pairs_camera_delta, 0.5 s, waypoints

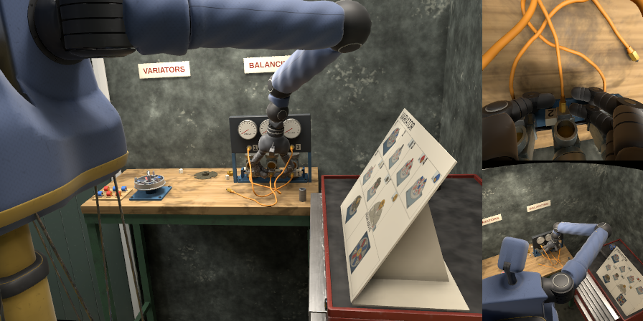R 112 60 1599, -5 87 48, -97 -16 19, 24, tips 0 -24 158, 15 23 160, -15 22 160. Base. Camera 579, -7 -95 -30

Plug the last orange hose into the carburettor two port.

position x=+2 y=-37 z=-26 grip=-1 thumb thumb_x=+0 thumb_y=+0 thumb_z=+0 index index_x=+0 index_y=+0 index_z=+0 middle middle_x=+0 middle_y=+1 middle_z=+0 | base forward=+0 left=+0 turn_left=+0.0
